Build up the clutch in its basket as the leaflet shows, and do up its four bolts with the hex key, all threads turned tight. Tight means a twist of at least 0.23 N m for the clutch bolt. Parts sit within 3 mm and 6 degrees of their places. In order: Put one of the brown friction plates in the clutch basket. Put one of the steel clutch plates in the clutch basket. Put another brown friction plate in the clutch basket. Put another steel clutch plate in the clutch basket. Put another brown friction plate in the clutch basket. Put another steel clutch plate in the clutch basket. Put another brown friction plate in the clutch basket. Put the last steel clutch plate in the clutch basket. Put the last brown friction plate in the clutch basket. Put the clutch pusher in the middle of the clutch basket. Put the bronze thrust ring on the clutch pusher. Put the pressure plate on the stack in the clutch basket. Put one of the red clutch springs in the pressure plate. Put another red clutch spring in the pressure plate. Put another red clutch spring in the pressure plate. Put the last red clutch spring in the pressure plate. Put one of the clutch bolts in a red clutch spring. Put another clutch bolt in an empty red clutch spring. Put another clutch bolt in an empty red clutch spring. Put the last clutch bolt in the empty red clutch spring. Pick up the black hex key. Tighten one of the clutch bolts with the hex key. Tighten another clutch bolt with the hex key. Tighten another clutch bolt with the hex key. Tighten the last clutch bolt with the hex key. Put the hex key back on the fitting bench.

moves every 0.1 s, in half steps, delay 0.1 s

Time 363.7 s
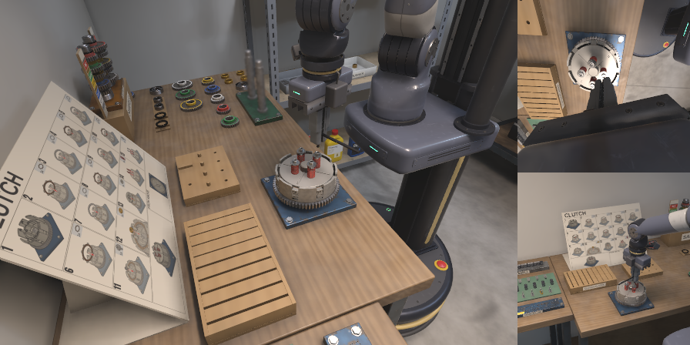C539 R526579373500600500563500577004e574473425

R501502502501380502500
R501500502501380502500
R501500502500380500500
R499502503500380500500
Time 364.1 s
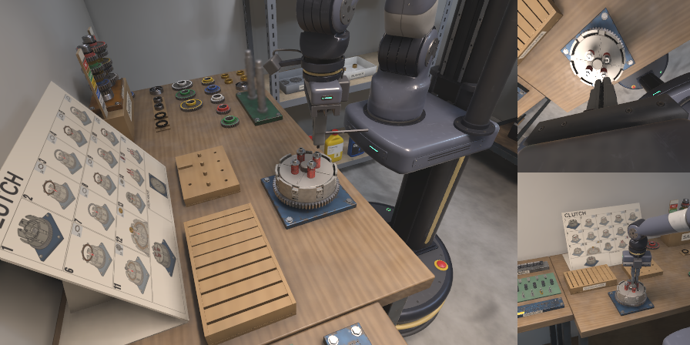C539 R526579373500600500479500598004e574473425

R499502503500380500500
R501500502500380500500
R500500500501380502500
R498502501501380502500
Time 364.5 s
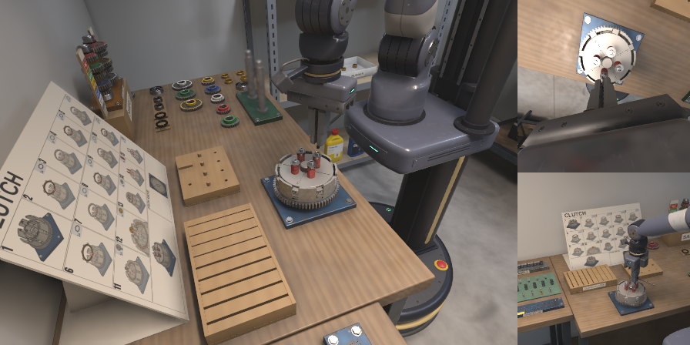C539 R526580373500600500411500545004e574474425

R499502503500378500500
R501502502500380500500
R501500502498380501500
R501500502500380500500
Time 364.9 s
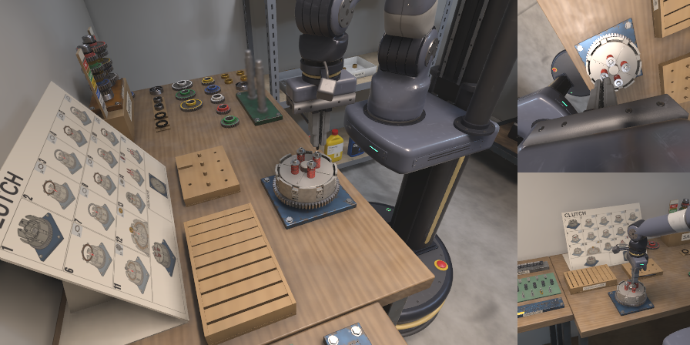C539 R526580373500600500410500457004e574474425

R499500503501380502500
R501502502499380503500
R501504502498380501500
R499506503500388500500
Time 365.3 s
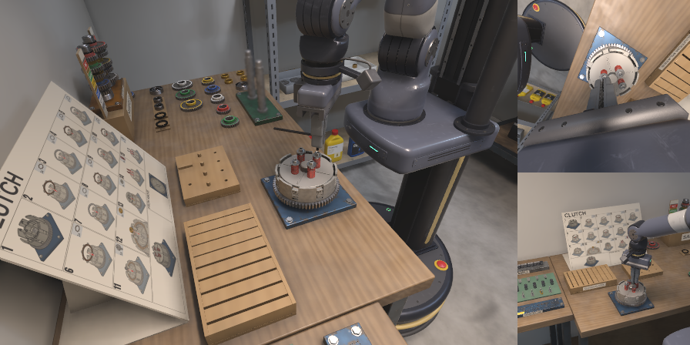C539 R526581373500600499477500403004e573474424

R499510503501430502500
R500512500500474500500
hold
R501502502
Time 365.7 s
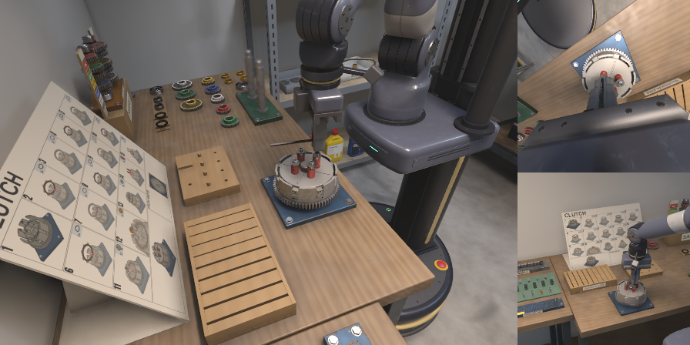C539 R526583373501600500508500400004e572474423

hold
hold
R501500502500550500500
R500502500500598500500
R500502500500616500500
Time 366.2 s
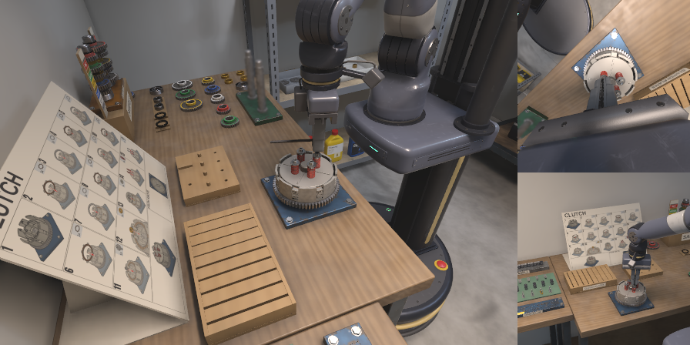C539 R526583373500600500473500404004e572474423

R500502500499618498500
R500502500497618499500
R500502500499618498500
R500502500499618498500
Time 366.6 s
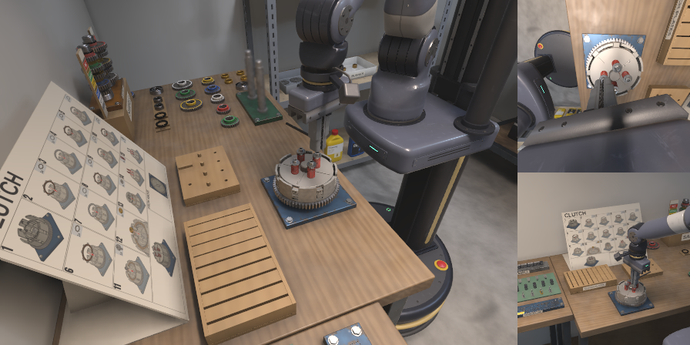C539 R526583373500600500408500460004e572474423

R500502500499618498500
R500502500500618500500
R500502500500618500500
R500502500497620499500
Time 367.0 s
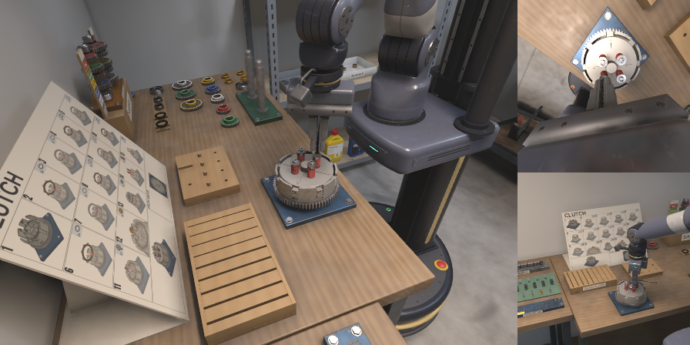C539 R526583373500600501411499545004e572474423

R500502500497620499500
R500502500499620498500
R500502500499618498500
R500502500497618499500
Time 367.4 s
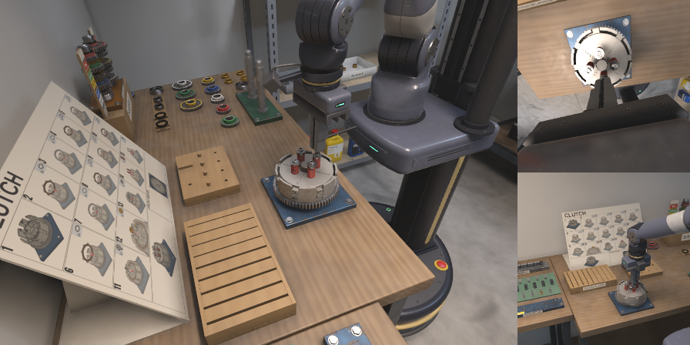C539 R526583373500600500478500598004e572474423

R500502500497618499500
R500502500497618499500
R500502500499618498500
R500502500500616500500
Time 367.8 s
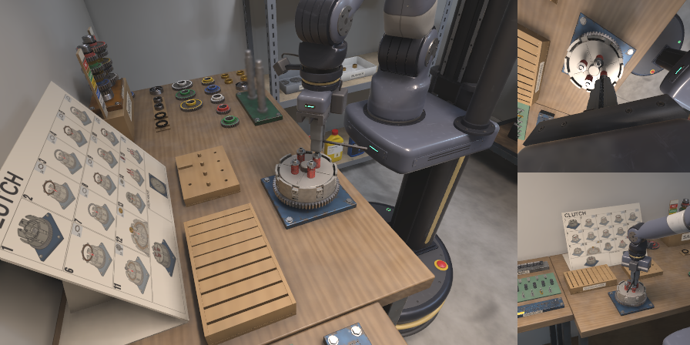C539 R526583373500600500562500578004e572474423

R501502502500618500500
R501502502497618499500
R501502502497618499500
R500502500500620500500
